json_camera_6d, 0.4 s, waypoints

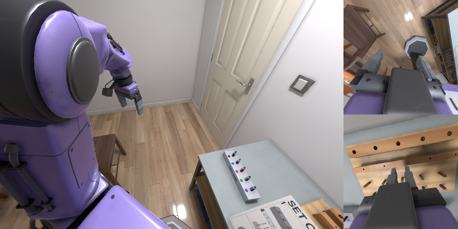R 737 537 325, 30 65 70, 23 66 -72, 23. L -185 -33 530, 0 74 68, 86 35 -38, 94. Base. Camera 758, 0 -73 -68
{"right": {"position": [0.737, 0.537, 0.325], "rotation": [0.927, -0.373, -0.046, 0.230, 0.659, -0.716], "gripper": 0.023}, "left": {"position": [-0.185, -0.033, 0.530], "rotation": [0.510, -0.583, 0.632, 0.860, 0.345, -0.375], "gripper": 0.094}, "base": [0.000, 0.000, 0.000]}

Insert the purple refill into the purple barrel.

{"right": {"position": [0.754, 0.555, 0.318], "rotation": [0.930, -0.363, -0.059, 0.214, 0.664, -0.716], "gripper": 0.023}, "left": {"position": [-0.185, -0.033, 0.531], "rotation": [0.510, -0.583, 0.632, 0.860, 0.345, -0.375], "gripper": 0.094}, "base": [0.000, 0.000, 0.000]}
